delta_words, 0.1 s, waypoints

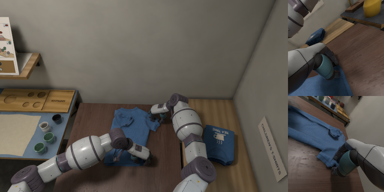R 63 1197 834, -1 100 1, -93 -1 37, 30, tips 21 32 153, 30 82 154, 6 82 154. L -39 1196 545, 0 100 1, -100 0 5, 23, tips 21 -35 154, 30 -78 155, 6 -79 155. Base. Camera 1218, -2 75 66, 100 2 0

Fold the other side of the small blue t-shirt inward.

R down 4 tipaway 0 close 10t500505499i500494500m500494500 L down 4 tipaway 0 close 16t500490499i500508500m500508500 B500500500
